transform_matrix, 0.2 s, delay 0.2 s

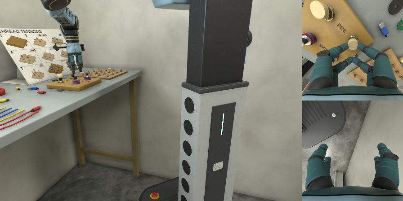R 134 -260 528, 22 -1 -98, 88 -42 20, 112, tips 19 -66 131, 19 66 131, -19 66 131, -19 -66 131. L 427 409 904, 0 0 -100, 100 6 0, 18, tips 19 18 130, 19 -17 130, -19 -5 127, -19 5 127. Base. Camera -653 503 1076, 86 -40 -31, -42 -91 -1
right matrix: 0.415 0.883 0.218 0.134 0.906 -0.422 -0.012 -0.260 0.082 0.203 -0.976 0.528; gripper: 0.112; thumb: 0.019 -0.066 0.131; index: 0.019 0.066 0.131; middle: -0.019 0.066 0.131; ring: -0.019 -0.066 0.131
left matrix: -0.060 0.998 -0.003 0.427 0.998 0.060 -0.004 0.409 -0.004 -0.003 -1.000 0.904; gripper: 0.018; thumb: 0.019 0.018 0.130; index: 0.019 -0.017 0.130; middle: -0.019 -0.005 0.127; ring: -0.019 0.005 0.127
base: 0.000 0.000 0.000

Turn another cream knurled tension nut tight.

right matrix: 0.415 0.883 0.220 0.134 0.906 -0.422 -0.013 -0.260 0.081 0.205 -0.975 0.528
left matrix: -0.420 0.908 -0.005 0.435 0.908 0.420 0.004 0.414 0.005 -0.002 -1.000 0.905; gripper: 0.035; thumb: 0.019 0.028 0.130; index: 0.019 -0.026 0.130; middle: -0.019 -0.021 0.129; ring: -0.019 0.020 0.129
